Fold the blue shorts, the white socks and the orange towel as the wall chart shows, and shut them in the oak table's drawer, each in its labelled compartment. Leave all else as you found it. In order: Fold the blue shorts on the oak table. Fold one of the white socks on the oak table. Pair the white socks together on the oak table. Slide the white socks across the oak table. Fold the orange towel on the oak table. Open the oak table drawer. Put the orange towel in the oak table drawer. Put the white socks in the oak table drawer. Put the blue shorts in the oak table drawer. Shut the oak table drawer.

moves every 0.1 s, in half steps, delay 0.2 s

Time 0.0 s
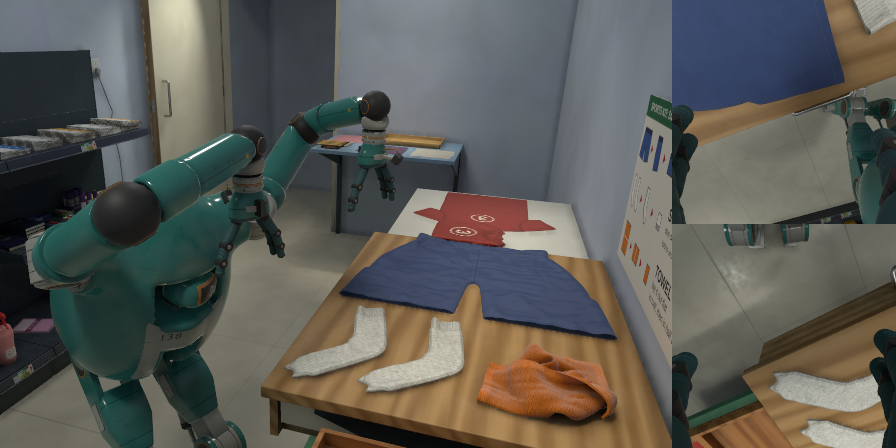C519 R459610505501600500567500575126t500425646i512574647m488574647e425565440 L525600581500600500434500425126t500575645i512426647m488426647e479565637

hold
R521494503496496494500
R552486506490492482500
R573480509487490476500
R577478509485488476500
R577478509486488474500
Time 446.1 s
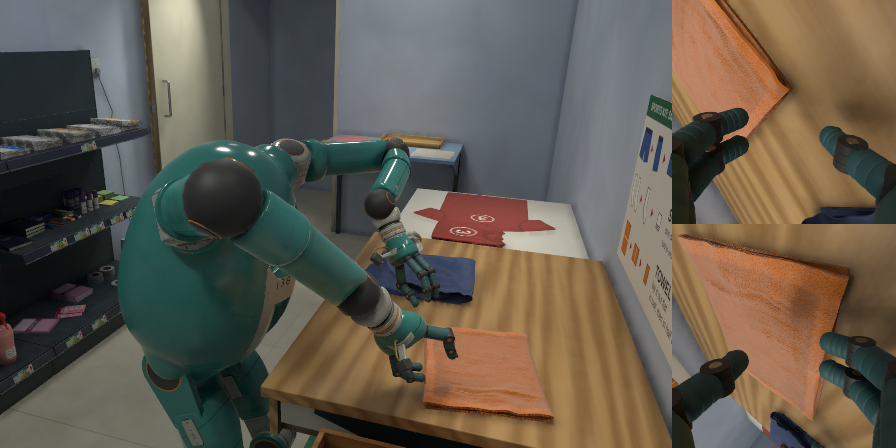C519 R548639462563572530422562514053t500465645i512534647m488534646e468548407 L552641528541578453464561571053t500536645i512466647m488466647e542580628

R524486515513530515500 L504492495513504499500e511480476
R524486515513528515500 L504494495513504499500
R526486516514528513500e525488522 L505492494513502501500
R526486516514530513500e523498517 L505492494513502501500
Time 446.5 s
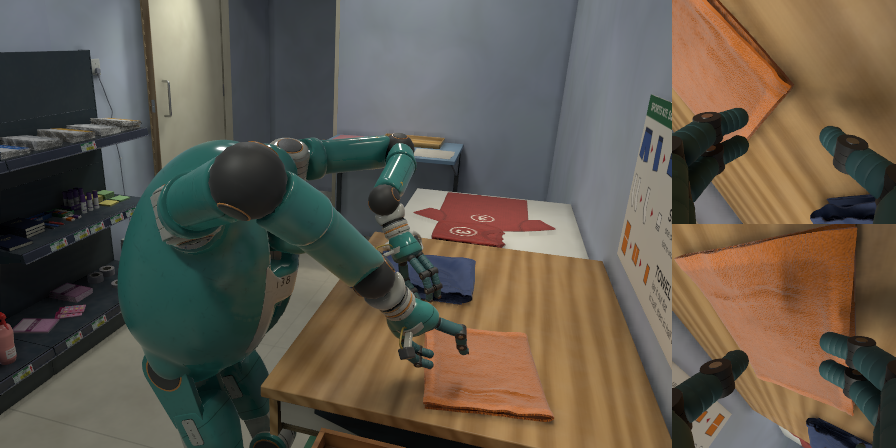C519 R553636465561576525422550537053t500465645i512534647m488534646e475543413 L553639527540583460465554577053t500536645i512466647m488466647e544576623

R524488515515530516500e525492522 L503492493513504499500
R526488516515528516500e525494522 L503492493513504499500
R526490520514528513500e525502518 L504496495513504501500
R535498534513532510500e539508526 L505498494511510500500
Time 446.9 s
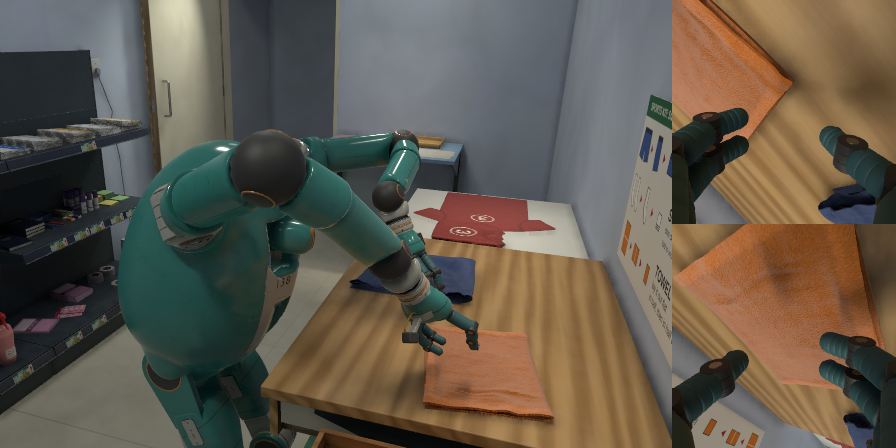C519 R558633469557580520428537559053t500465645i512534647m488534646e480541418 L553637526539586468467546583053t500536645i512466647m488466647e546573618

R547512547511534509500e561516545 L508508493513516501500
R554518555509534509500e567520555 L509512491513518501500
R554518555507534508500 L509514491511518500500
R552516554507536508500 L507512490511518500500
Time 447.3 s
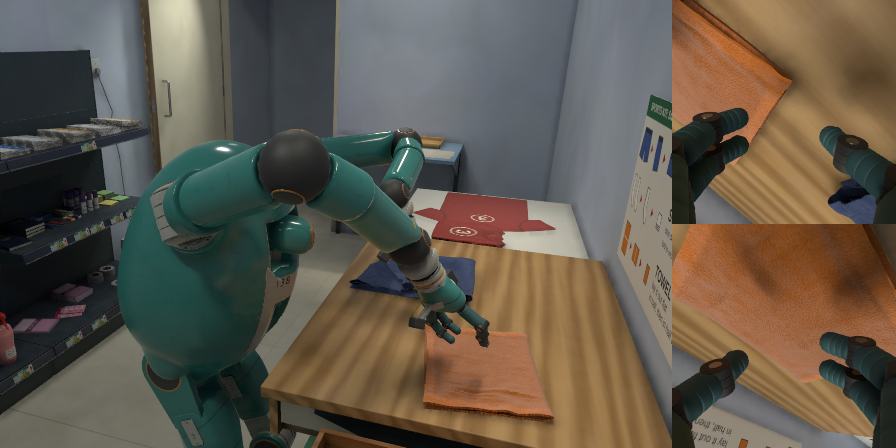C519 R565633476554583515441525577053t500465645i512534647m488534646e489543424 L554638525536589473473538589053t500536645i512466647m488466647e547571613

R552514554509536509500 L507510490511520500500
R554518555509534509500 L507510490513520501500
R554518555510534507500 L509512491513518501500
R554518555510534507500 L507512490511518500500
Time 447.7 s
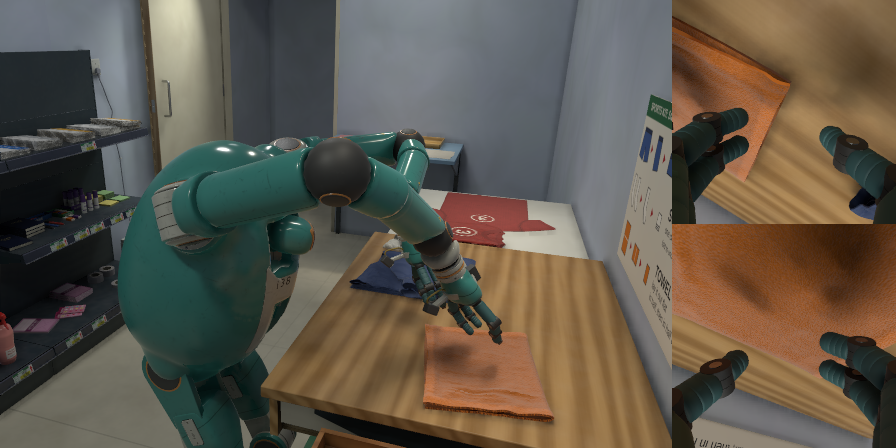C519 R577637487551586506462516591053t500465645i512534647m488534646e502548438 L556640523532592476486529595053t500536645i512466647m488466647e549571610

R552518554508536506500e541536580 L506512492511518500500
R553516557507536508500e536540586 L506512492511518500500
R553516557510534507500e531548587 L507512490513518501500
R554516555510534507500 L507510490513520501500
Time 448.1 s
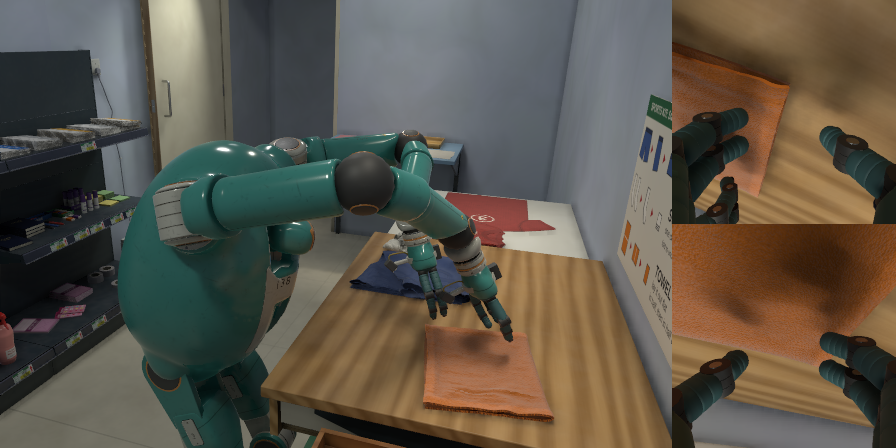C519 R588641499547588499487508599053t500465645i512534647m488534646e512555454 L557643521528594480499521598053t500536645i512466647m488466647e550571606

R550516549508532506500 L507510490510518502500
R532510532505520504500 L504508495506510501500
R513502510
hold
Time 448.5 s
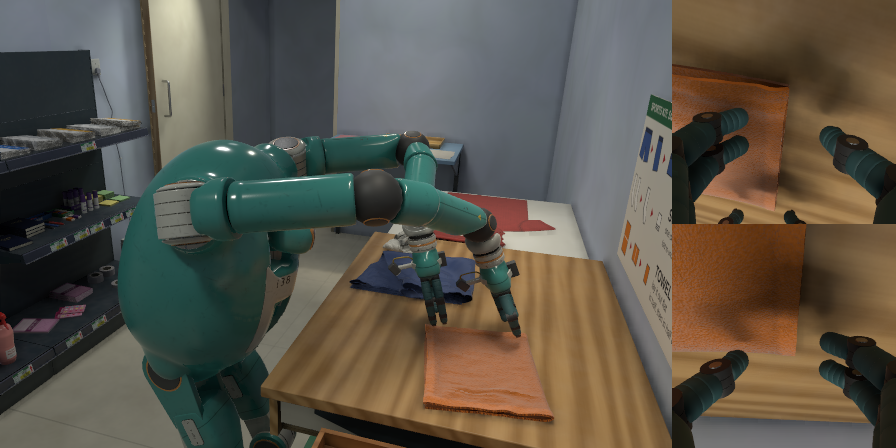C519 R599645511540591494512501599053t500465645i512534647m488534646e518568473 L559646519525596485512512598053t500536645i512466647m488466647e550571601

hold
R501500498501500498500
hold
R501502498 L501504498
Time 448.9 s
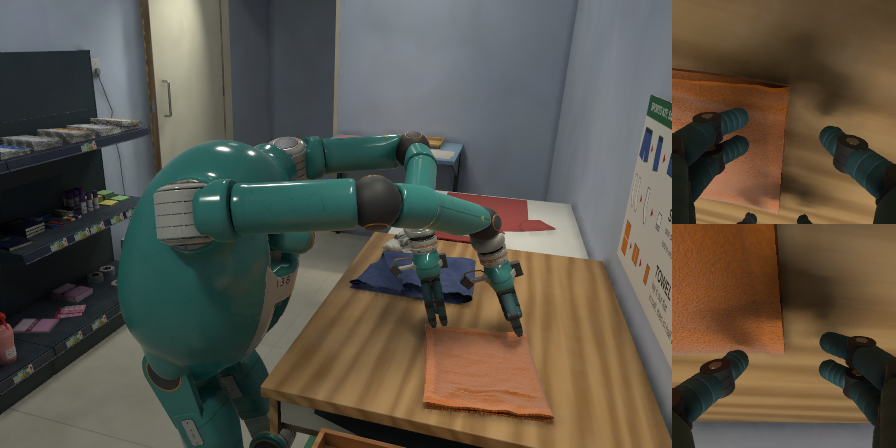C519 R600645512540592494515500599053t500465645i512534647m488534646e518570476 L559646518525596486514511598053t500536645i512466647m488466647e550571600

R500510496 L501512494
R499520493 L501520492
R497522492 L502522490
R498518495 L500518491
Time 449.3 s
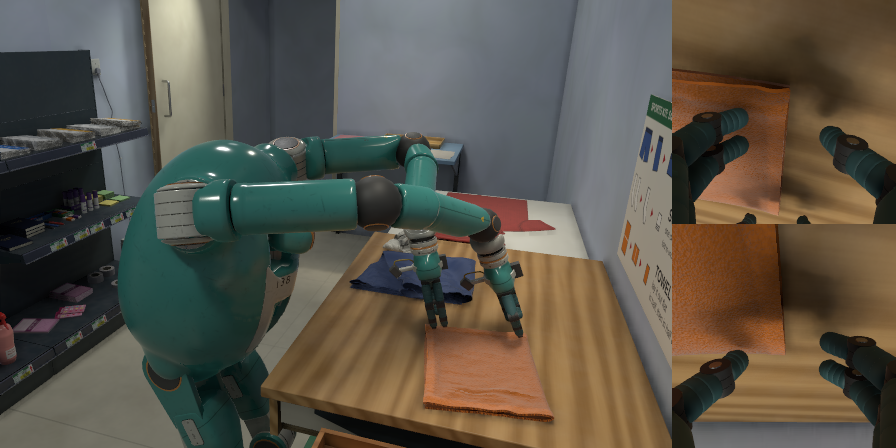C519 R600646512540591494515500599053t500465645i512534647m488534646e518570475 L559647518525596486514511598053t500536645i512466647m488466647e551572600

R499514497 L500514496
R500510500 L500510500
hold
hold
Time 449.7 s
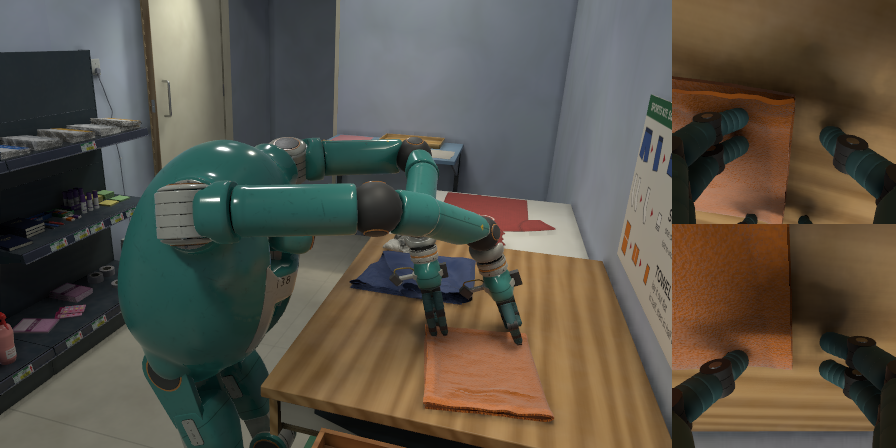C519 R600650511540591494515500599053t500465645i512534647m488534646e518572475 L559651516525596486514511598053t500536645i512466647m488466647e551574598

R500502500
hold
Rt500505500i500495500m500495500 L500504500t500495500i500505500m500505500
R500502496503498499500 L499504497499500502500
R499502493504498500500t500505500m500495500 L498504495497500501500i500505500m500505500
R499502493t500505500i500495500m500495500 L499504493497500501500t500495500i500506500m500505500
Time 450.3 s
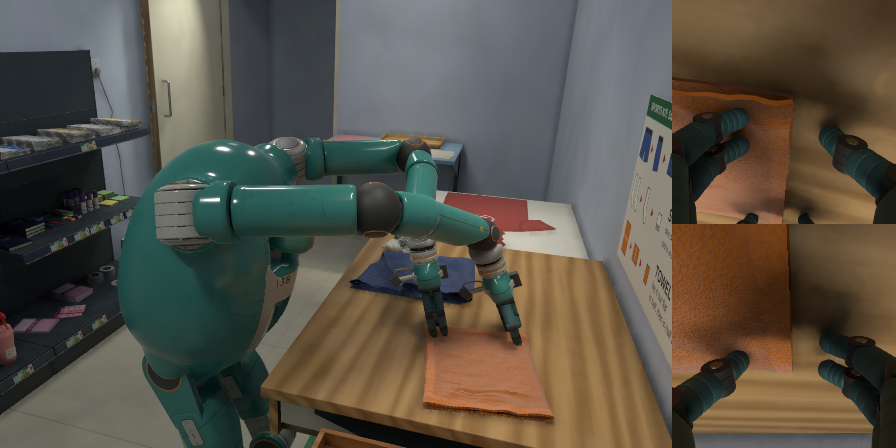C519 R600651511540591494514500599049t500466645i512533646m488532647e518573475 L559651516525596485514511598049t500534645i512467647m488468647e551575598

R499502493t500505500i500495500m500495500 L499504493496500500500i500505500m500505500
R499502493t500505500i500495500m500495500 L499504493t500495500i500506500m500505500
R499502493t500505500i500495500m500495500 L498504495496500500500t500495500i500506500m500505500
R501502494t500504500i500495500m500495500 L499504493495500502500t500495500m500505500
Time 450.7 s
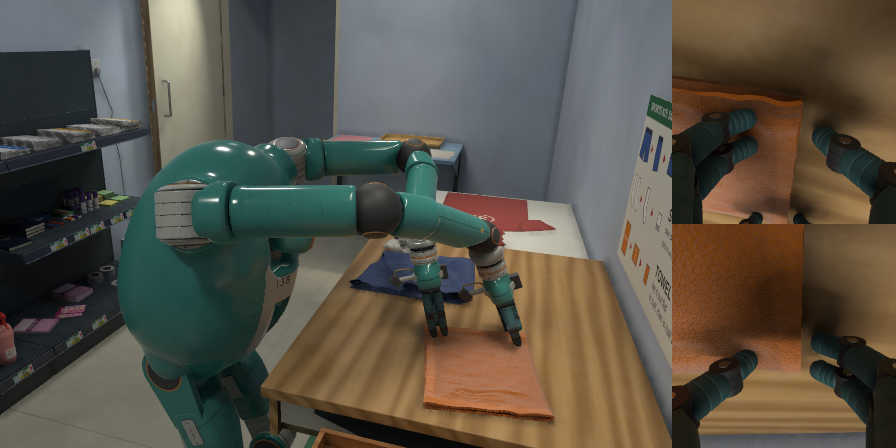C519 R600651509541591496514498599037t500472645i512527646m488526646e518572472 L559651515524596483514514598039t500529645i512472647m488474647e551575598

R501502494t500504500i500495500m500495500 L501504494495502502500t500496500i500506500m500505500
R499502493502500501500t500504500i500495500m500495500 L500504496495502502500t500496500i500505500m500505500
R499502493t500504500i500495500m500495500 L500504496493500501500t500496500i500505500m500505500
R499502493503500499500t500504500i500495500m500495500 L498504495493500501500t500496501i500506500m500505500
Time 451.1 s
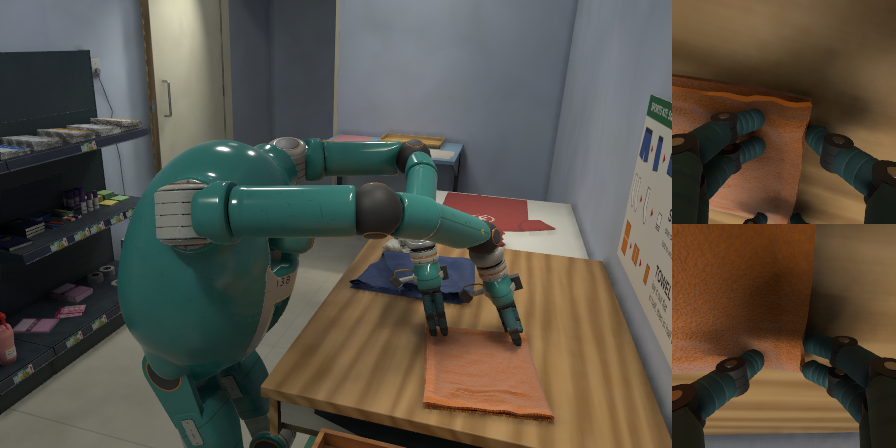C519 R599651508540591496514498599027t500477645i512522647m488521647e518572471 L559651514524595480514517597028t500524645i512478647m488479647e551576598

R499502493t500504500i500495500m500495500 L498504495491500500500t500496501i500505500m500505500
R499502493502498501500t500504500i500495500m500495500 L498504495490500502500t500496500i500506500m500505500
R501502494502498501500t500504500i500495500m500495500 L500504496490500502500t500495500i500506500m500505500
R501500494t500504501i500495500m500495500 L500504496t500495500i500506500m500506500
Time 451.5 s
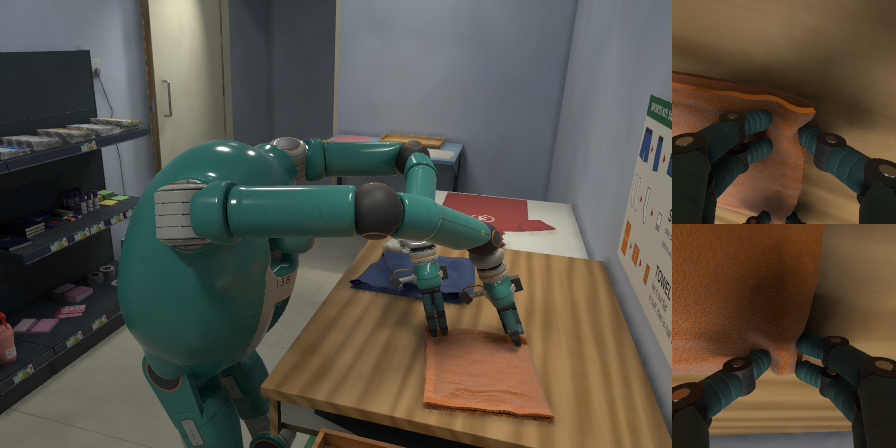C519 R599651506541591497513497599016t500482645i512516647m488515647e518571469 L559651513523594475514523596018t500519646i512484647m488485647e551577600

Rt500504501i500495500m500495500 L500502496t500495500i500506500m500506500
Rt500504500i500494500m500495500 Lt500495500i500506500m500506500
R500500500t500506500i500494500m500494500 L500500500t500495500i500507500m500506500
Rt500506499i500493499m500494499 Lt500494500i500507499m500506499
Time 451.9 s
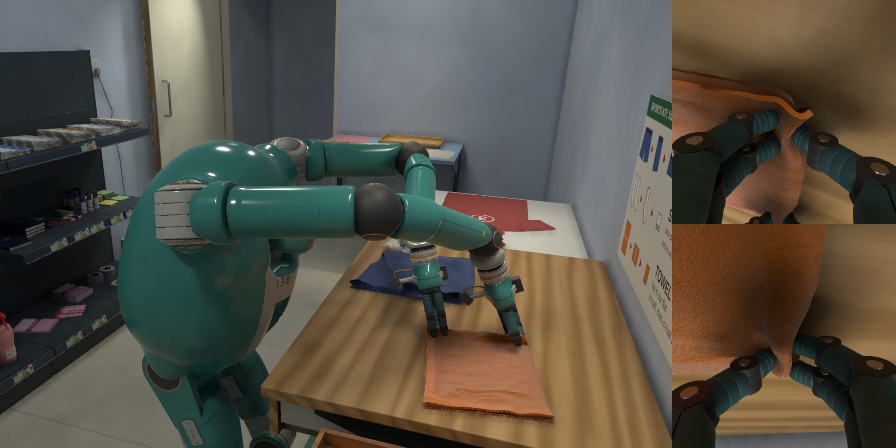C519 R599650505541591498513496599008t500486646i512512647m488511647e517571467 L558651512523593471514526596008t500514646i512488647m488491647e551578601

R502500501t500507499i500493499m500493499 Lt500493499i500508499m500507499
Rt500502499i500492499m500493499 Lt500493497i500507497m500506497
Rt500503499i500496499m500496499 Lt500483492i500515493m500514493
Rt500514494i500489495m500491495 Lt500474486i500522489m500521489
Rt500524489i500483491m500484492 Lt500472484i500524487m500522488
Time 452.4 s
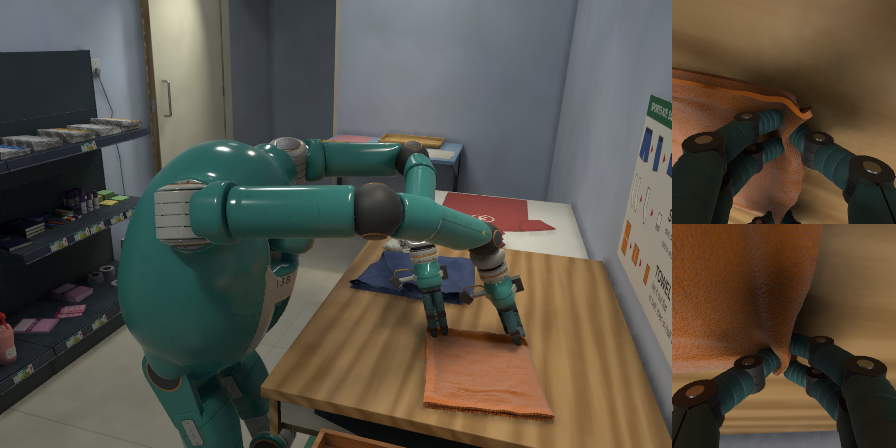C519 R599650506541591498513496599003t500487647i512508648m488505648e517571467 L558651511523593471514526595002t500512647i512492648m488494648e551578601

Rt500530483i500478487m500479488
Rt500528484i500478488 Li500524488
Rm500480489
hold
R502496496503500499500 L498496499e501488494
R500486491504502500500e497484488 L498486495504504500500e502482486
R499476487506502501500e497478483 L498478490508506497500
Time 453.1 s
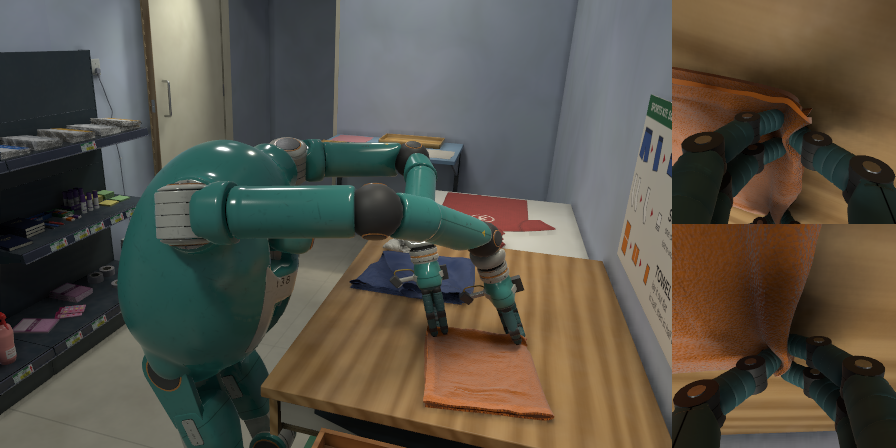C519 R599650506541591498513496599000t500490646i512506647m488504647e517571467 L559651511523593471514526595000t500510646i512492648m488496647e551578601

R501474483506502501500 L499474487506508496500
R499478482506502501500 L498474484506508496500
R499478482506502501500 L499476482508508497500
R497478481508502501500 L497480481511508496500
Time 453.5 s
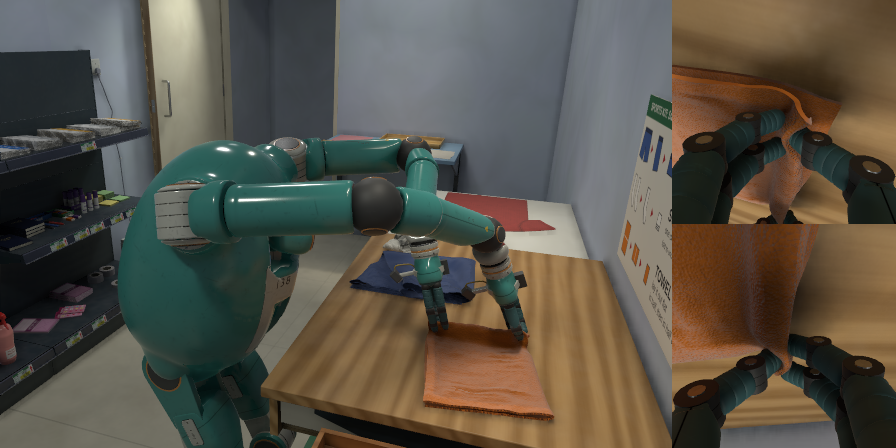C519 R599646503540591502514492599000t500490646i512506647m488504647e517567463 L558646509523594474519522596000t500510646i512493648m488496647e551574598

R498480479508504501500 L496480480511510496500
R496482479508504501500 L496480480509510495500
R497482481508502501500 L496480479509510495500
R497480481509502500500 L498480479511510496500
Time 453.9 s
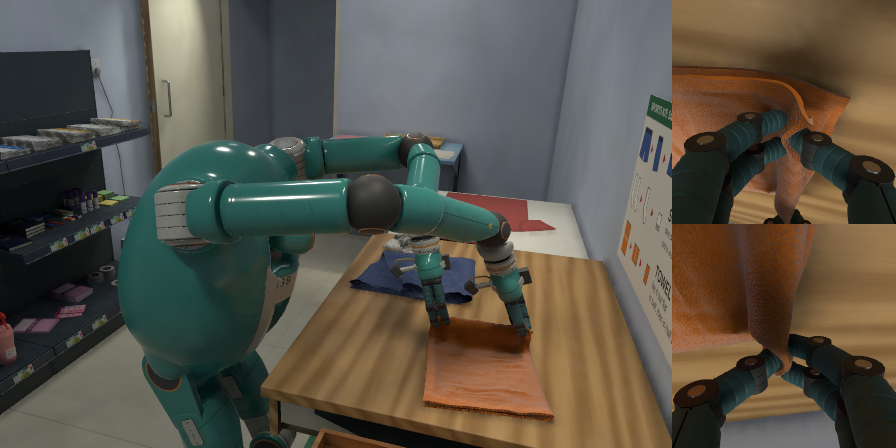C519 R599641499540591506517486598000t500490646i512506647m488504647e515565458 L558641505524595479526514596000t500510646i512494647m488496647e551570592

R497480481509504500500 L496480479511510496500
R496482479508504501500 L496482479509510495500
R497484477510504502500 L497484477511512494500
R496486474512504503500 L496484474511512494500
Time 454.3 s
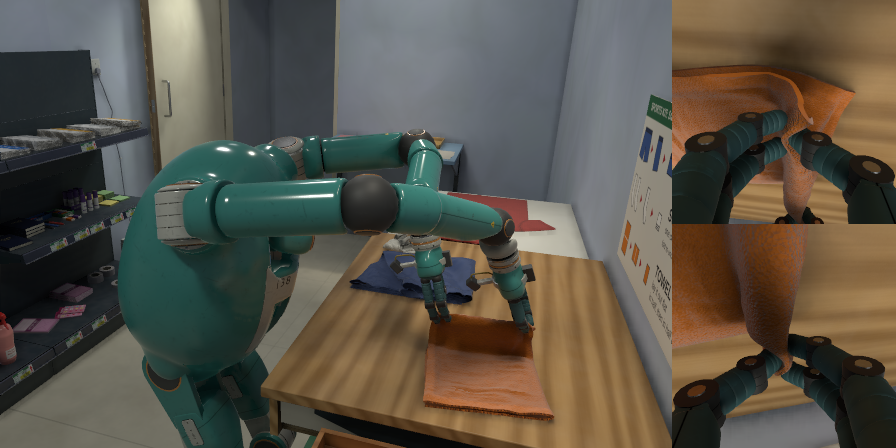C519 R598636495540591511519480596000t500490646i512506647m488504647e513563452 L557637501526595484533506594000t500510646i512495647m488496647e551567585

R497486472513504501500 L494486473511512494500
R497484472511504500500 L496486474512512492500
R496484474511504500500 L496484474514512493500
R496486474511504500500e487496475 L496484474513514495500
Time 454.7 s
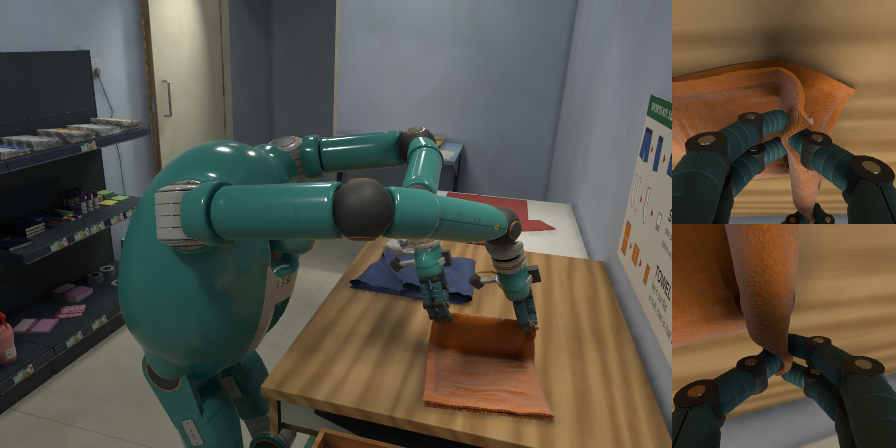C519 R597633489539590517522473594000t500490646i512506647m488504647e511563445 L556634496529595490542497591000t500510646i512495647m488496647e550564577

R497486472513504501500e487496476 L494486473511514494500
R496484474512504503500e487500476 L497486472511514494500
R496486474510504502500 L497484472512512492500
R498492479508504501500 L496490480511510496500
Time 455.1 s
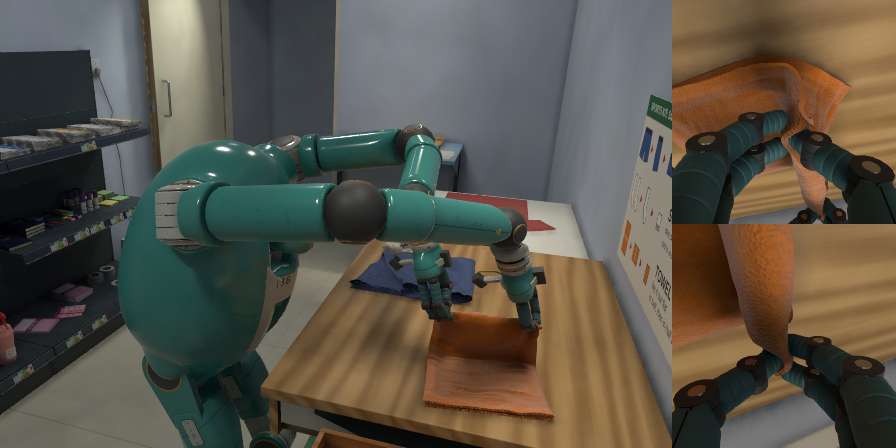C519 R597630484539589524525465590000t500490646i512506647m488504647e508562439 L556630490533594496550486585000t500510646i512495647m488497647e547561567

R500494491 L498494490
hold
R499500502
hold
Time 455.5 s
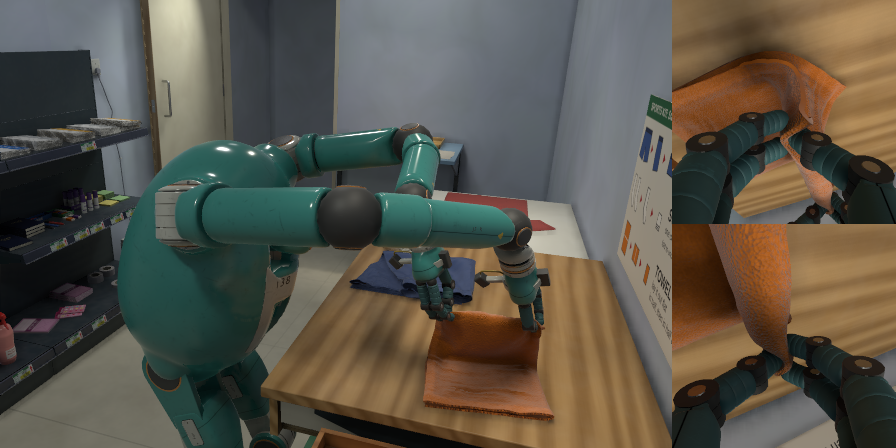C519 R596628480539588527527461588000t500490646i512506647m488504647e506563436 L555628487535594499555480581000t500510646i512495647m488497647e545560561

L500500500
hold
R499504493504500500500 L499504493503504497500
R497510481511504500500 L497510481511512494500
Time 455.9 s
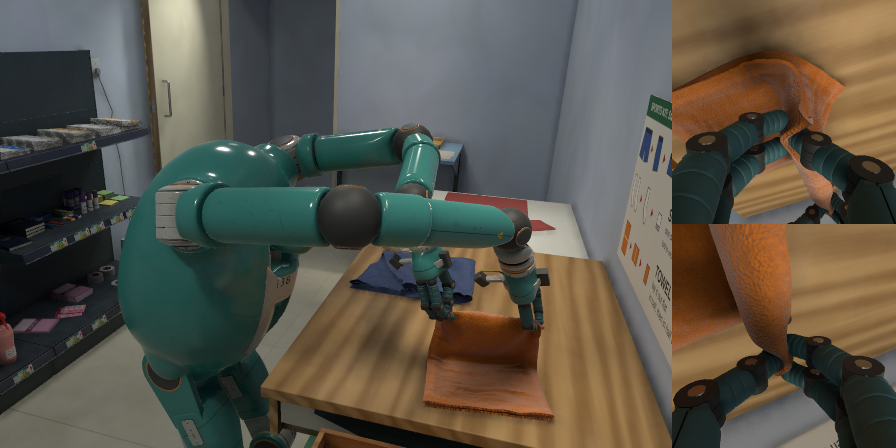C519 R596628480539588527527461588000t500490646i512506647m488504647e506563436 L555628487535594499555481581000t500510646i512495647m488497647e545560561

R496516470514506502500 L495516472517516492500e477500448
R495516467515506500500 L495516467518518490500
R495516467517506501500 L495516467518518490500
R496518470516506503500 L494518469517518492500
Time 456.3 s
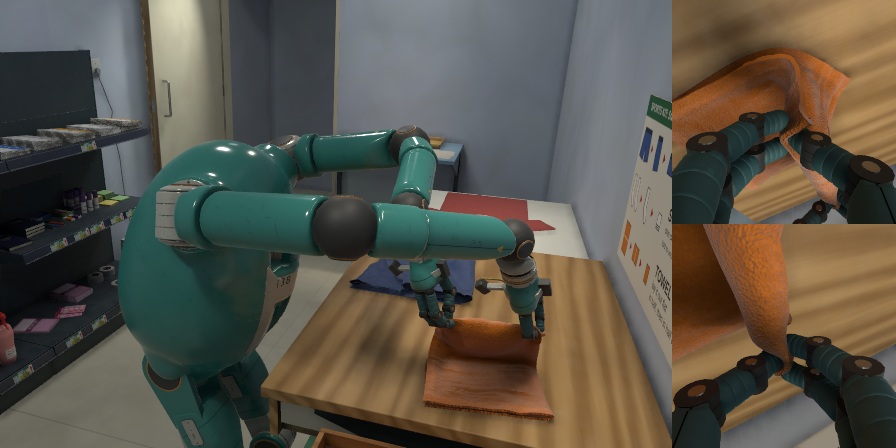C519 R595630476539586532530455584000t500490646i512506647m488504647e504566432 L555631483539592504560471574000t500510646i512496647m488497646e542560555

R496518470514506502500 L494518469517518492500t500474485
R496516470515506500500 L494516469518520490500
R495516467515506500500 L494516469518520490500
R494518469517506501500 L494516469518518490500
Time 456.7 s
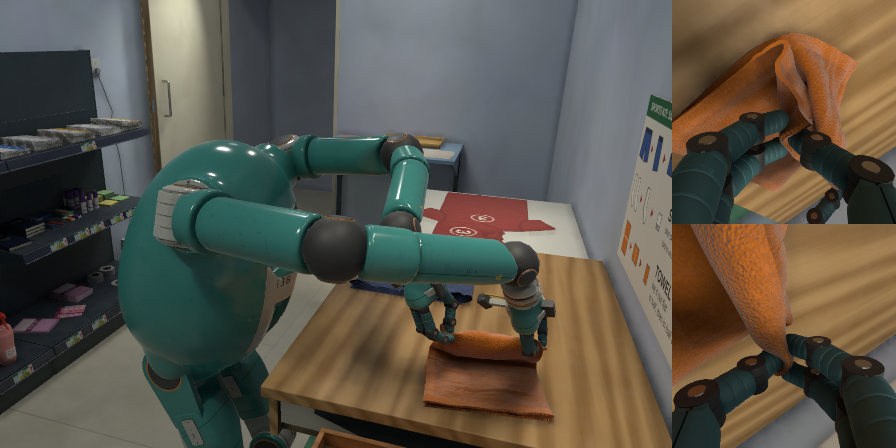C519 R595634470539583540534446577000t500491646i512506647m488504647e501572427 L554634476545589510568459561000t500510646i512496647m488497646e537563544

R495518472514504502500 L495518472515516491500
R496518474511504500500e492518490 L497520477512514492500
R498518479509504500500e493514492 L498522479511512496500
R498520479508504501500 L496520480511510496500
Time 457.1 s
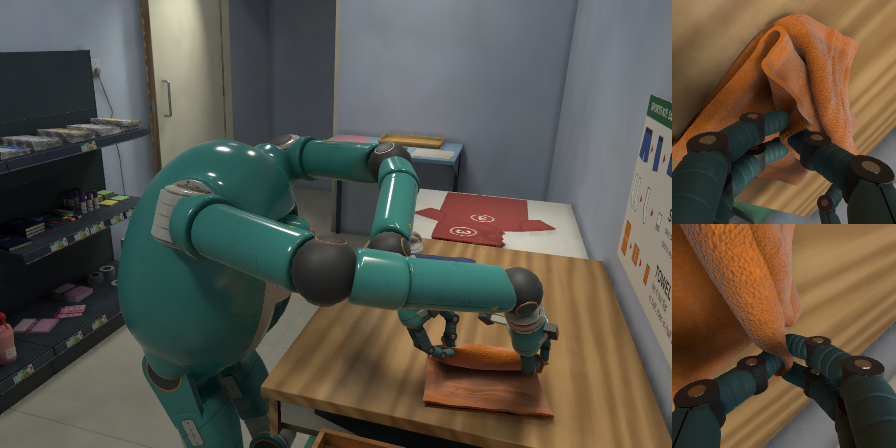C519 R594637464540579547537439570000t500491646i512506647m488504647e498578422 L553637471552584514571448548000t500510646i512496647m488497646e530566534

R498522479510504502500 L496522480509510495500
R498520479511504500500 L496520479509510495500
R496520480509502500500 L496520479511510494500
R496518479508502501500 L496520480511510494500
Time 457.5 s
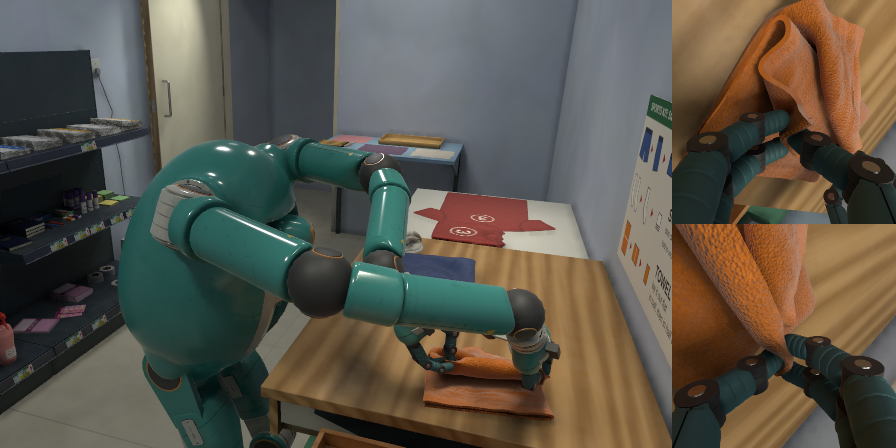C519 R593642459541575552540434564000t500491646i512506647m488504647e497582421 L552642466556581517573442537000t500510646i512496647m488497646e525571528

R498518479508504501500 L496522480509512495500
R497520481508504501500 L496522479509512495500
R498516486506502501500 L498516484509508495500
R500508491504502500500 L497506492503504497500
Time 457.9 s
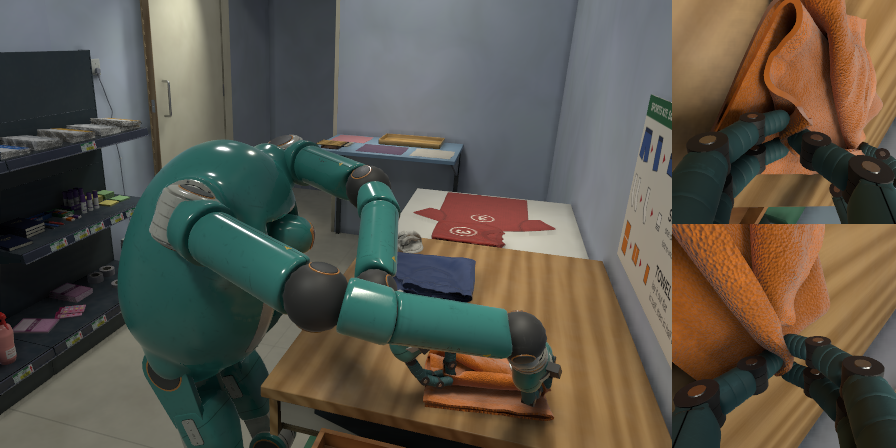C519 R592646455542572555541431559000t500491646i512506647m488504647e495587420 L551647462560578518573437526000t500510646i512496647m488497646e518576523

hold
hold
hold
hold
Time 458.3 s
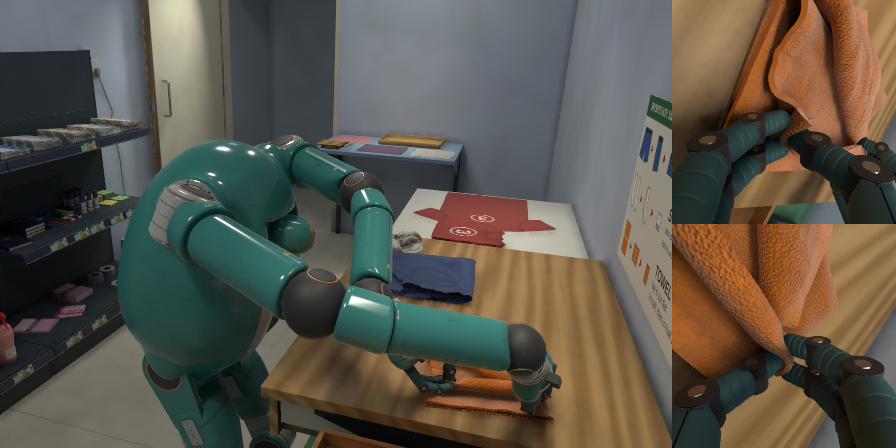C519 R592647454542571557542429557000t500491645i512506647m488504647e495589420 L551648460562576518573435522000t500510646i512496647m488497646e515579521

L497502497
L494502493502500501500
L493500492
L493500492499502502500
L494500493499502502500
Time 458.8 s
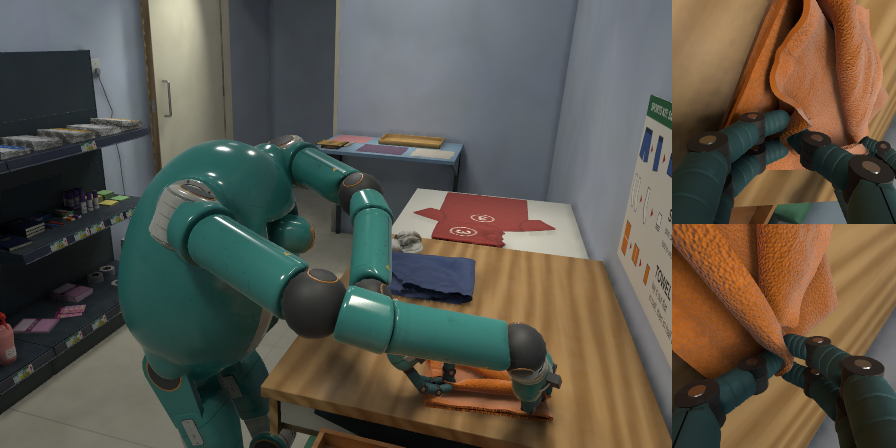C519 R592647454542571557542429557000t500491645i512506647m488504647e495589420 L551648459562576519573435522000t500510646i512496647m488497646e513580520

hold
hold
hold
L498498499i500519489
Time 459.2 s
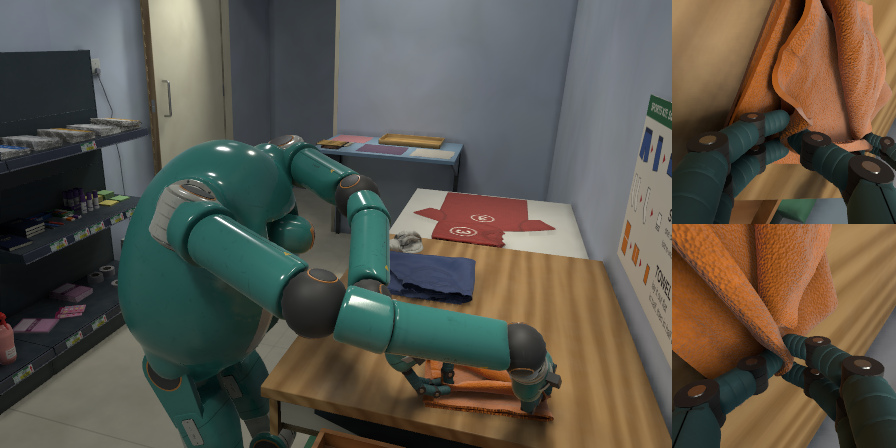C519 R592647454542571557542429557000t500491646i512506647m488504647e495589420 L550648458561577518574436522000t500510646i512496647m488497646e512580519

Lt500483490i500511493m500511493
L498496499t500499497i500495498m500495499
L498496499t500511500i500484500m500483500
L498496499t500513501i500483501m500481501
L499496497t500512501i500486501
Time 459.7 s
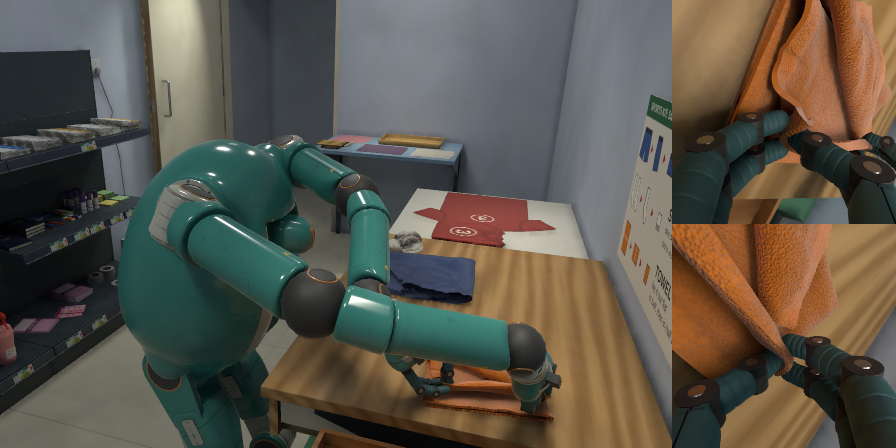C519 R592647454542571557542429557000t500491646i512506647m488504647e495589420 L550648458561577518574436522000t500510645i512495646m488496646e512580519

L501496498t500505500i500494500m500494500
L501496498t500501500i500499500m500499500
L501496498
L498496499t500499500
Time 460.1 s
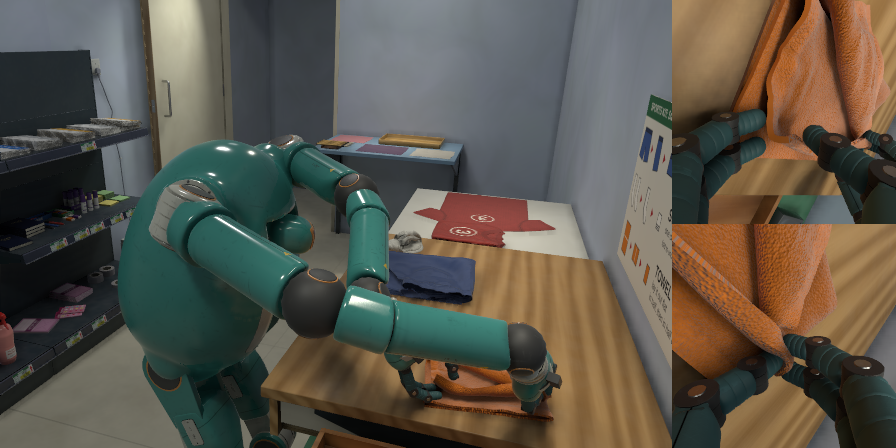C519 R592647453542571557542429557000t500491645i512506647m488504647e495589420 L549647458561577518574436522028t500523646i512478647m488479646e512580519

L493496497
L488496492
L484496491
L483496490
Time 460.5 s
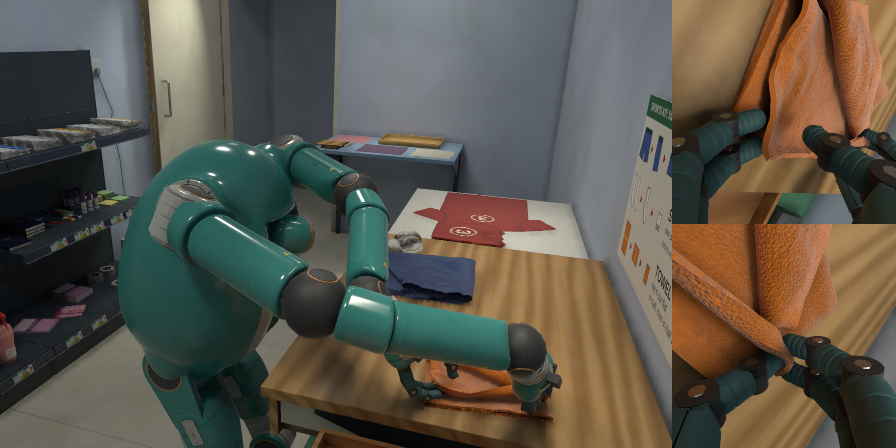C519 R592647454542571557542429557000t500491645i512506647m488504647e495589420 L549646457561577518574436522027t500523646i512479647m488479646e512579519

L483496490
L484498491
L484498491
L484496493
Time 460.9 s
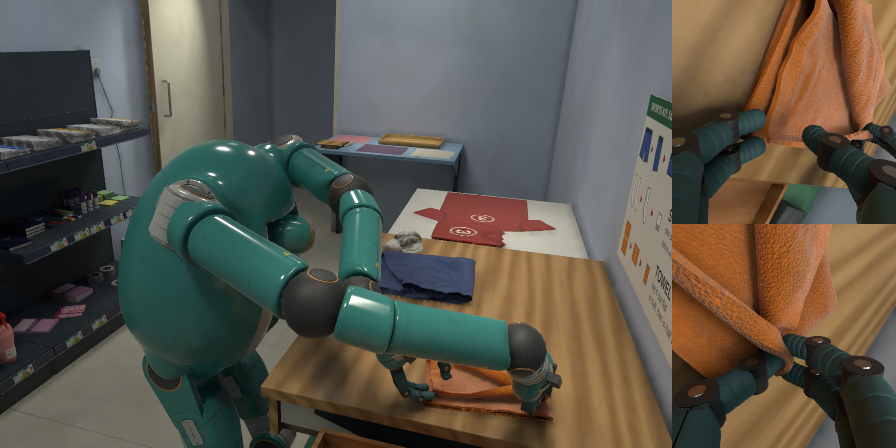C519 R592647454542571557542429557000t500491645i512506647m488504647e495589420 L545645455561577518574436522027t500522646i512479647m488479646e508580517

L491484500499502502500
L500472511498504504500
L507466514498504504500e534454517
L505466513500504504500
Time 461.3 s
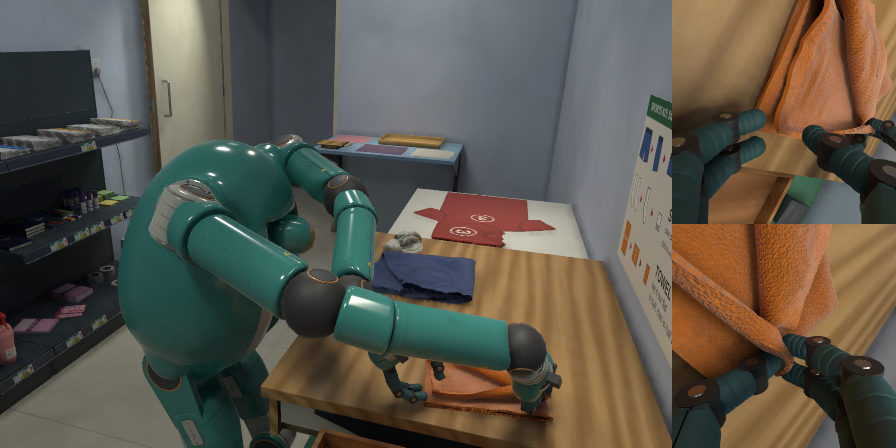C519 R592647453542571557542429557000t500491645i512506647m488504647e495589420 L542644454561577518574436521027t500522646i512479647m488479646e507579516

L503468512500504504500
L503468512500504504500
L502480510
L500494504499500502500
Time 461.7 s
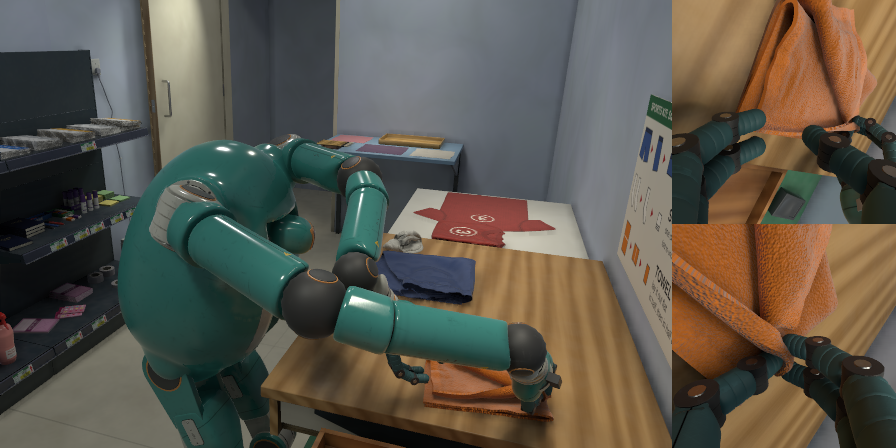C519 R592647454542571557542429557000t500491645i512506647m488504647e495589420 L543638457560579516576438520027t500522646i512479647m488479646e514570520

hold
L501500498
L504500502t500504500i500496500m500496500
L512498512494490504500t500509500i500491500m500491500
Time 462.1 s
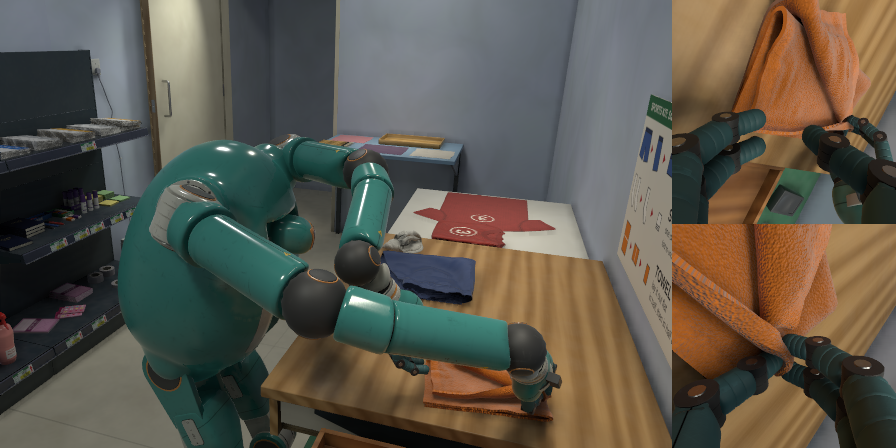C519 R592647454542571557542429557000t500491645i512506647m488504647e495589420 L543634458558580514578440519027t500522646i512479647m488479646e516568522

L520496524487482505500
L524494530484478506500
L525494531483476508500
L524494529485476509500
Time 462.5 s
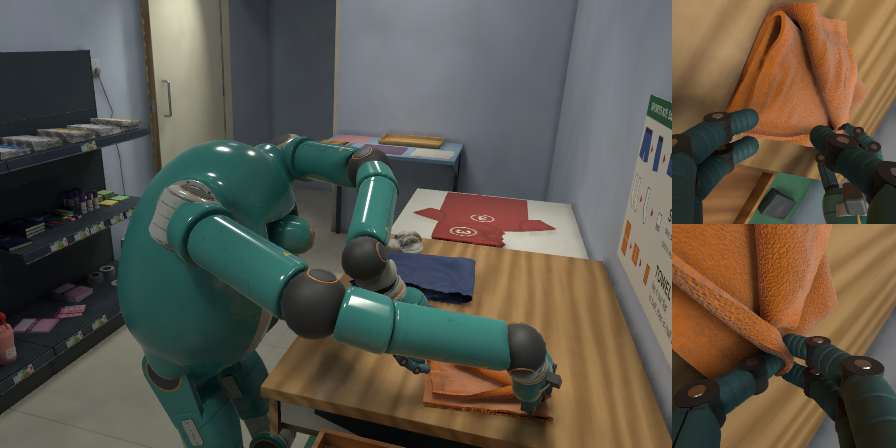C519 R592647453542571557542429557000t500491645i512506647m488504647e495589420 L545634460556582514577443527040t500529646i512472647m488472647e520567525

L524494529485476509500
L525494531483476508500
R500500500 L525494531484476506500
L524494530486476507500
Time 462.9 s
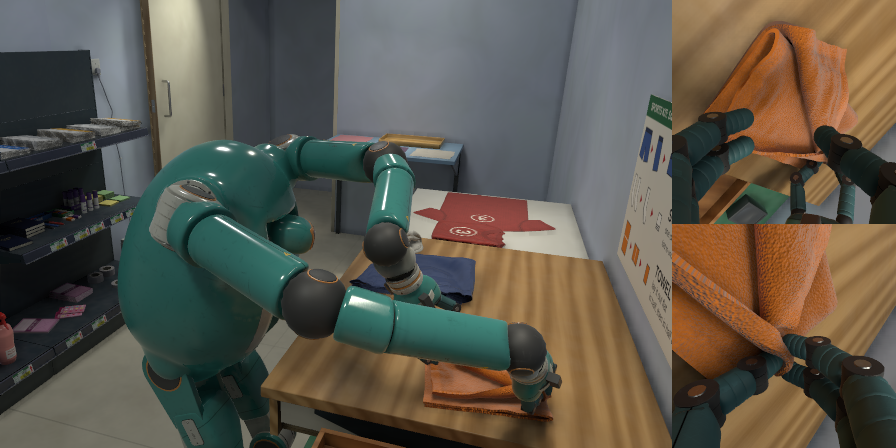C519 R592647453542571557542429557000t500491645i512506647m488504647e495589420 L550633467548586514574451547044t500531646i512470647m488470647e528565532

L524494530485476509500
L524494530483476508500e529490542
L524494529483476508500e528490541
L526502529484476506500e526498540
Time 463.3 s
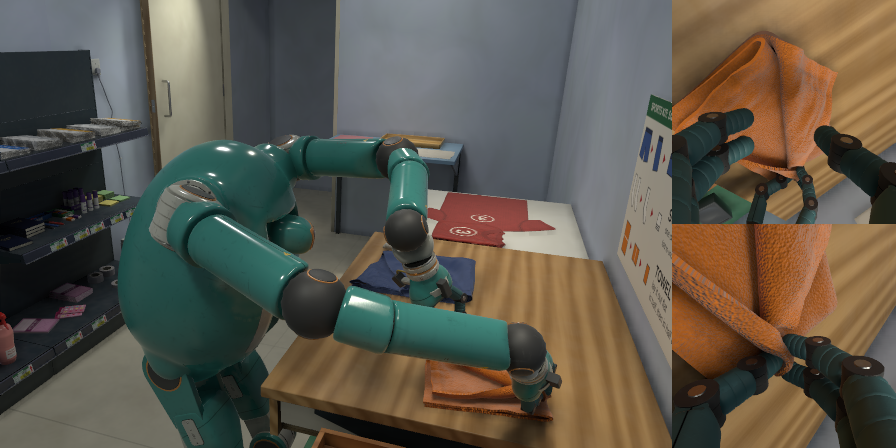C519 R592647453542571557542429557000t500491645i512506647m488504647e495589420 L555631473542590511566461564044t500531646i512470647m488470647e535564541

L526510529485476509500
L526512529485478509500
L526516529484478506500
L527514528484476506500
